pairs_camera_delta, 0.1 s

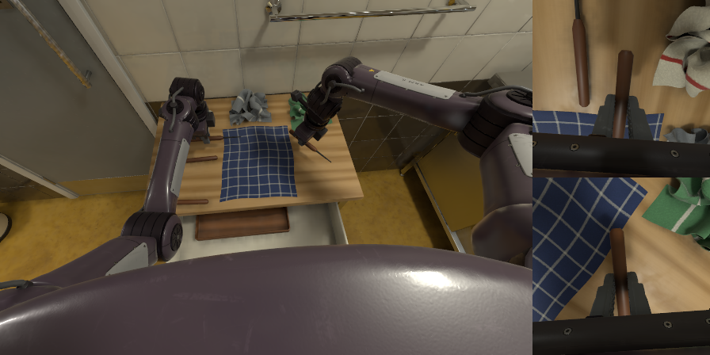R 127 -127 746, -9 28 96, 70 -66 26, 15. L -206 -137 757, -2 40 92, -7 -92 40, 14. Base. Camera 787, 0 -47 -88

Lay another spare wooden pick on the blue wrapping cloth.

R: position x=+4 y=+1 z=-4 rotation rx=+0.7 ry=-3.4 rz=-7.8 grip=-15 | L: position x=+30 y=-2 z=+1 rotation rx=+0.0 ry=+0.3 rz=-0.6 grip=-14 | base forward=+0 left=+0 turn_left=+0.0
